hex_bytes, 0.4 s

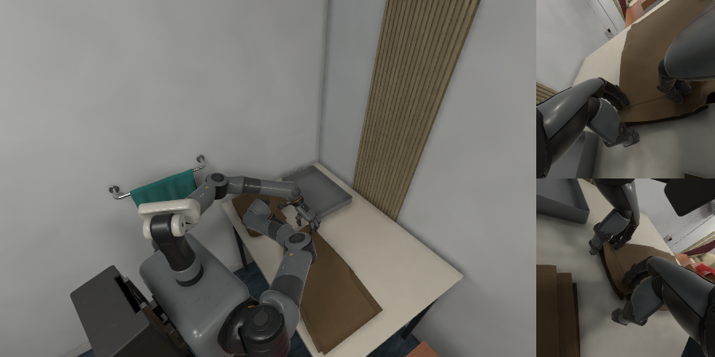R 2 1007 746, 1 100 -1, 94 -1 -33, 54, tips 17 11 124, 27 82 125, 6 82 124, -16 82 121. L 112 1007 803, -1 100 -1, -79 0 61, 55, tips 17 -11 124, 27 -82 125, 6 -82 124, -16 -82 121. Base. Camera 1034, -5 64 76, 100 8 0

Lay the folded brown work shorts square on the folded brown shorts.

7CA8627FE77E8018A16F18008008008008008008008008008008008007EF7D47FE8768168CB6E9800800800800800800800800800800800800800800800
